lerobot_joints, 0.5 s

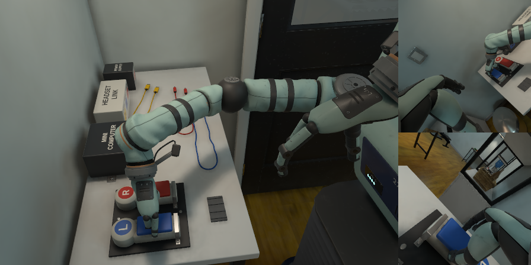R joints 102 38 -64 57 139 -87 -26, 648 -28 49, 0 0 -100, 2 100 0, 28, tips 12 11 104, 13 64 105, 6 38 53. L joints 159 69 -79 109 152 -122 118, 403 100 345, 0 0 -100, -100 0 0, 81, tips 13 10 103, 18 -89 104, 3 -90 105. Torso joints 123. Base. Camera 590 343 628, -9 -75 -66, -99 14 -2
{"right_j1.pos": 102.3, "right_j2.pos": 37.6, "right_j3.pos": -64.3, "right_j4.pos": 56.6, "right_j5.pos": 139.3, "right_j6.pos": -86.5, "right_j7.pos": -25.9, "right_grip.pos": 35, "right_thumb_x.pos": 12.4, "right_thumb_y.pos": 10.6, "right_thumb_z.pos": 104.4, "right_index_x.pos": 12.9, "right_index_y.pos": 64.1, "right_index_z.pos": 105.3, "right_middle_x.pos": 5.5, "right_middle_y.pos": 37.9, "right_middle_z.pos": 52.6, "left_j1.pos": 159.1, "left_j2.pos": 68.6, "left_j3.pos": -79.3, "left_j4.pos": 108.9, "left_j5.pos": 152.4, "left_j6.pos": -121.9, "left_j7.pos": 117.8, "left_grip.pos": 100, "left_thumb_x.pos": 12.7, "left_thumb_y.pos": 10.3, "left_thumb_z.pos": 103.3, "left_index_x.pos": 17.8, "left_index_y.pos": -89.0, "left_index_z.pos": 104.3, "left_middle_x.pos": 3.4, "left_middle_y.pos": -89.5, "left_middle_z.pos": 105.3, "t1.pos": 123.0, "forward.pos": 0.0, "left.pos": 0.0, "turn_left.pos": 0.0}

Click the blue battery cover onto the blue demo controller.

{"right_j1.pos": 102.2, "right_j2.pos": 37.5, "right_j3.pos": -64.1, "right_j4.pos": 56.4, "right_j5.pos": 139.3, "right_j6.pos": -86.6, "right_j7.pos": -26.1, "right_grip.pos": 37, "right_thumb_x.pos": 12.4, "right_thumb_y.pos": 9.4, "right_thumb_z.pos": 104.4, "right_index_x.pos": 12.8, "right_index_y.pos": 65.1, "right_index_z.pos": 105.3, "right_middle_x.pos": 5.5, "right_middle_y.pos": 38.0, "right_middle_z.pos": 52.5, "left_j1.pos": 159.0, "left_j2.pos": 68.6, "left_j3.pos": -79.3, "left_j4.pos": 108.9, "left_j5.pos": 152.4, "left_j6.pos": -121.9, "left_j7.pos": 117.8, "left_grip.pos": 100, "left_thumb_x.pos": 12.7, "left_thumb_y.pos": 10.3, "left_thumb_z.pos": 103.3, "left_index_x.pos": 17.8, "left_index_y.pos": -89.0, "left_index_z.pos": 104.3, "left_middle_x.pos": 3.4, "left_middle_y.pos": -89.5, "left_middle_z.pos": 105.3, "t1.pos": 122.9, "forward.pos": 0.0, "left.pos": -0.1, "turn_left.pos": 0.0}
